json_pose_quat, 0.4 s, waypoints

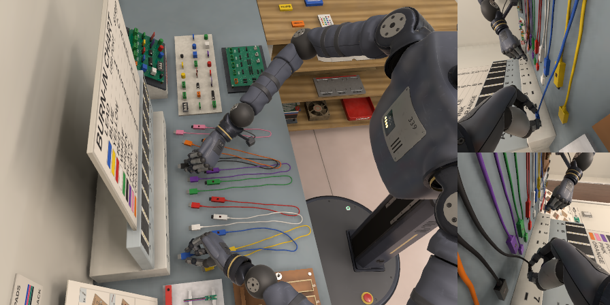R 604 -100 40, 84 0 -54, 6 99 9, 1, tips 12 36 124, 19 59 126, 6 44 66, -10 40 59, -21 40 53. L 589 176 48, 84 6 -54, -14 99 -10, 2, tips 13 -35 124, 16 -60 126, 7 -44 66, -10 -40 58, -21 -40 53. Base. Camera 512 449 992, -3 -53 -85, -100 2 2
{"right": {"position": [0.604, -0.100, 0.040], "rotation": [0.477, 0.051, 0.877, 0.026], "gripper": 0.001, "thumb": [0.012, 0.036, 0.124], "index": [0.019, 0.059, 0.126], "middle": [0.006, 0.044, 0.066], "ring": [-0.010, 0.040, 0.059], "little": [-0.021, 0.040, 0.053]}, "left": {"position": [0.589, 0.176, 0.048], "rotation": [0.478, -0.085, 0.874, -0.013], "gripper": 0.002, "thumb": [0.013, -0.035, 0.124], "index": [0.016, -0.060, 0.126], "middle": [0.007, -0.044, 0.066], "ring": [-0.010, -0.040, 0.058], "little": [-0.021, -0.040, 0.053]}, "base": [0.000, 0.000, 0.000]}

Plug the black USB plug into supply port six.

{"right": {"position": [0.631, -0.091, 0.041], "rotation": [0.477, 0.007, 0.877, 0.062], "gripper": 0.000, "thumb": [0.019, 0.057, 0.116], "index": [0.020, 0.035, 0.117], "middle": [0.006, 0.045, 0.063], "ring": [-0.010, 0.041, 0.057], "little": [-0.022, 0.042, 0.051]}, "left": {"position": [0.607, 0.179, 0.041], "rotation": [0.480, -0.085, 0.873, -0.018], "gripper": 0.000, "thumb": [0.016, -0.047, 0.120], "index": [0.018, -0.048, 0.122], "middle": [0.007, -0.045, 0.063], "ring": [-0.011, -0.042, 0.057], "little": [-0.021, -0.041, 0.051]}}
